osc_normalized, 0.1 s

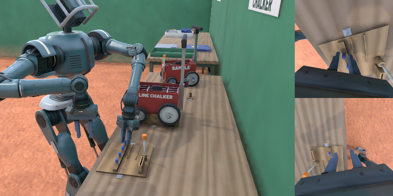R 426 -330 942, 6 -6 -100, -87 -50 -2, 38. L 450 -95 791, -3 -21 -98, 99 -16 0, 26. Base. Camera 1085 -942 1459, -48 79 -38, 86 52 0

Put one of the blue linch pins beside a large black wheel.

[0.000, 0.000, 0.000, 0.000, 0.000, 0.000, 0.31, 0.000, -0.001, 0.000, 0.013, -0.002, 0.000, 1.00, 0.000, 0.000, 0.000]
